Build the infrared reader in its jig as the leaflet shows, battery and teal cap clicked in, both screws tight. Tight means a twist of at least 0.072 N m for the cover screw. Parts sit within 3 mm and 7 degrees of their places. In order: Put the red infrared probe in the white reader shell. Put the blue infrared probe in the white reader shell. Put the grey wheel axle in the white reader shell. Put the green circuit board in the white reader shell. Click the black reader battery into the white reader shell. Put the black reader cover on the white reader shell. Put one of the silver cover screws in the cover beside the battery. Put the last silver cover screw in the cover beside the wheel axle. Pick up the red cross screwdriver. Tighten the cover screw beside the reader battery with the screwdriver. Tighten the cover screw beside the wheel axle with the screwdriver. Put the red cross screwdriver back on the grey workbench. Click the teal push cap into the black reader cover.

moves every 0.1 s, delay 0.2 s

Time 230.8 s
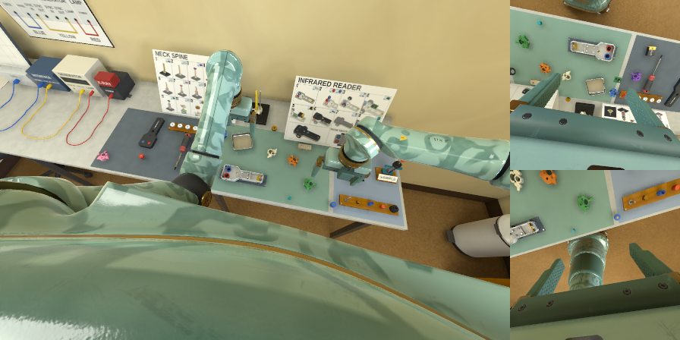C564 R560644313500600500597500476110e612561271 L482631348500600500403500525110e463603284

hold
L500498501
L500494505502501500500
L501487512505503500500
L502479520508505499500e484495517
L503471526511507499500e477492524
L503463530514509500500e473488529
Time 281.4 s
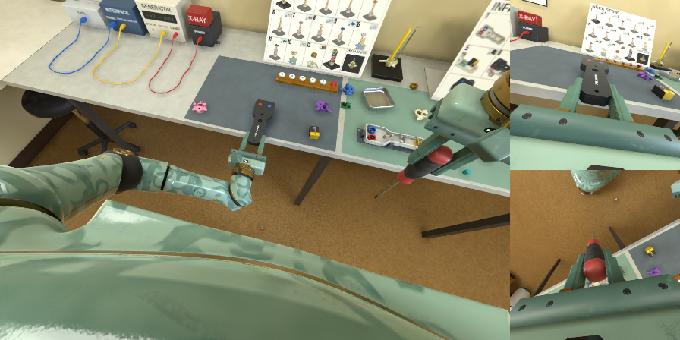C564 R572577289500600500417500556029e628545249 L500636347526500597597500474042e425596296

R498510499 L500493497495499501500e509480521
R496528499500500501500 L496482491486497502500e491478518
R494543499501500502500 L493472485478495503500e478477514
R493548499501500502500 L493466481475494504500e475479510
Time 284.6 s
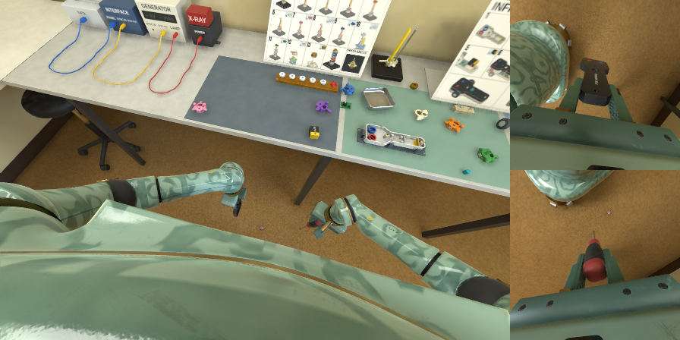C564 R556692288483598505419484557029e599600233 L480692308499600500526500596042e421604281

hold
R500501500 L500501500
R500504500e501505501 L500505500e500505500
R500510499e502510501 L500510500e499511500
R500515499e503516501 L500515499e498517501
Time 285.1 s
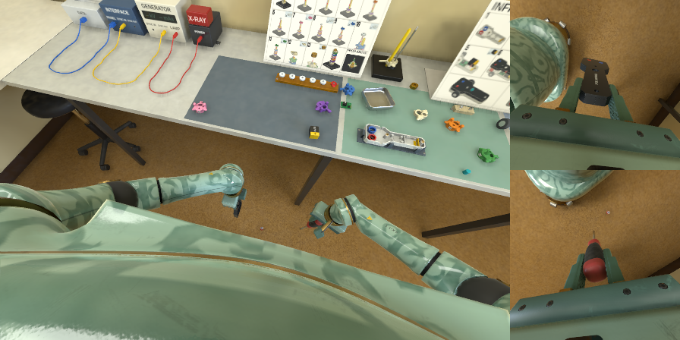C564 R556693288483598505419484557029e599600234 L480693308500600500525500597042e422605281

R500519500e502520501 L500520500e498520502
R500524499e501523502 L500524499e500523502
R500527499e499524502 L500527500e501524502
R500524499e501523502 L500524499e500523502
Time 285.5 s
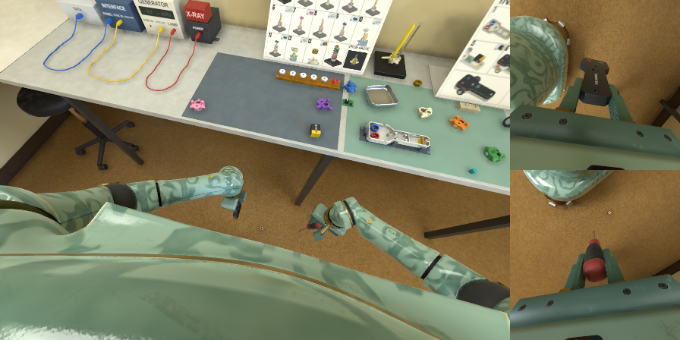C564 R555693286483598505419484557029e599601232 L479693305500600500525500597042e421605279

R499520500e502522502 L500520500e498522502
R500520500500500500500e503522502 L500520500e498522503
R500521500e503522502 L500522499499500500500e499522503
R500520499e503522502 L500521499e498522503
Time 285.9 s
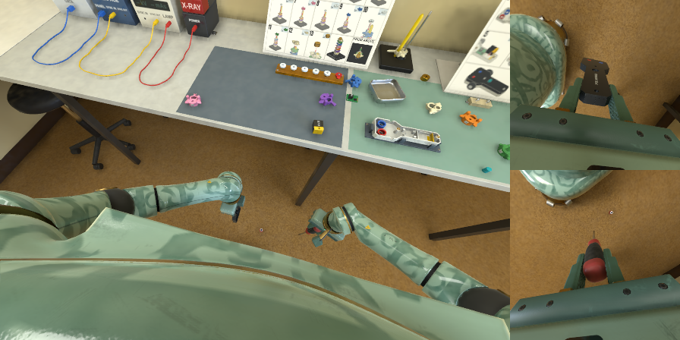C564 R554694282483598504419484557029e598601229 L478695302500600500525500597042e420606276

R500521499e503522502 L500520500e498523502
R500520499e503522502 L500519500e497522502
R500521500e503522502 L500521499e498522503
R500520500e503522502 L500521500e498522503
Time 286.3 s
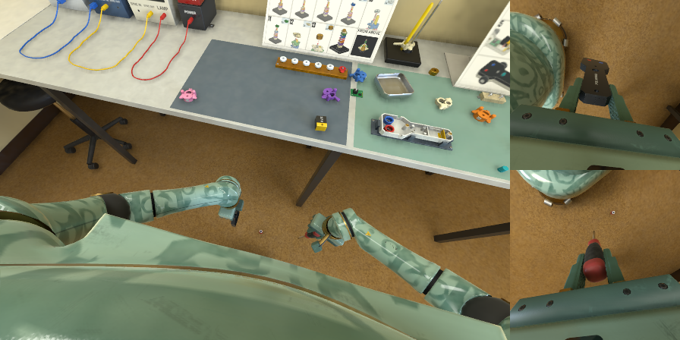C564 R553694278483599504419484557029e598601226 L477695298500600499525501597042e418606273

R500520500e503522502 L500521500e498522503
R500519500e504521502 L500520500e497522503
R500520499e504521502 L500519500e497522503
R500520499499500500500e504521503 L500520500e497522503
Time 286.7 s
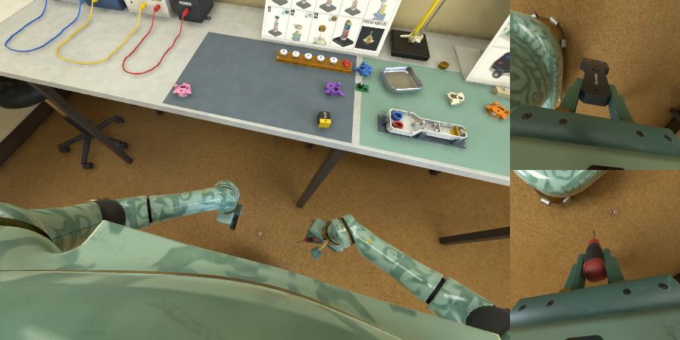C564 R552694274483598504419484557029e598601222 L476694293500600499525501597042e416606270

R500521500e504521505 L500521500e498522503
R500521500e506519507 L500521500e498522503
R500519500e509517509 L500520500e498522502
R500519501e510516512 L500520500e498522502
